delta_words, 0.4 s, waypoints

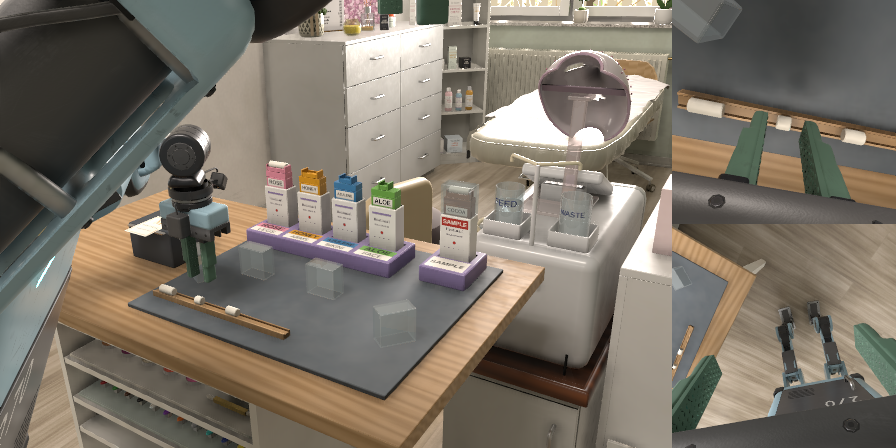R 55 28 528, 0 100 0, 17 0 -99, 110. L -241 464 975, 0 100 0, 83 0 -56, 28. Base. Camera 534, -1 37 93, 100 4 0

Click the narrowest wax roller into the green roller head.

R right 0 L left 5 down 14 near 13 tipaway 0 B500500500
